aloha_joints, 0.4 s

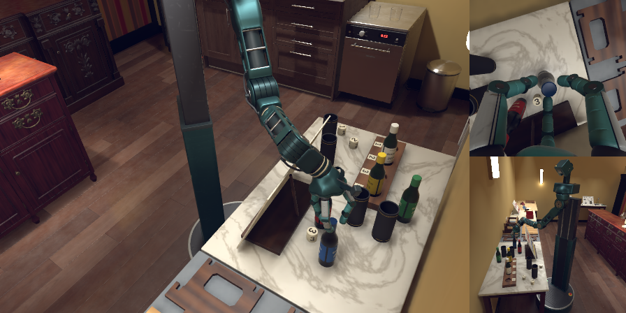R joints 87 33 63 45 -74 85, 188 -563 177, 7 -35 -93, -99 6 -9, 39, tips 0 -28 152, 24 14 152, -25 14 152. Torso joints 830. Base. Camera -140 -1142 946, 10 76 -64, 98 -19 -7
[1.524, 0.574, 1.091, 0.778, -1.294, 1.483, 0.27, 0.000, -0.028, 0.152, 0.024, 0.014, 0.152, -0.025, 0.014, 0.152, 0.830, 0.000, 0.000, 0.000]

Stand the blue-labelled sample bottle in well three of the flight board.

[1.525, 0.574, 1.078, 0.781, -1.284, 1.473, 0.20, 0.000, -0.022, 0.153, 0.018, 0.010, 0.153, -0.020, 0.011, 0.153, 0.830, 0.000, 0.000, 0.000]
